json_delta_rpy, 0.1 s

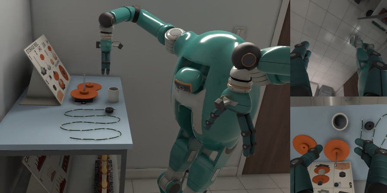R 328 -390 175, 0 0 -100, 41 91 0, 74, tips 0 -46 145, 12 45 147, -12 45 147. L 314 365 186, 0 0 -100, 0 -100 0, 126, tips 0 75 145, 12 -74 147, -12 -74 147. Base. Camera 903 757 554, -55 -75 -37, -82 56 9

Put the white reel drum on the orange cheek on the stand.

{"right": {"grip": 0.59}, "base": {"forward": -7.9, "left": 11.1, "turn_left": -0.7}}
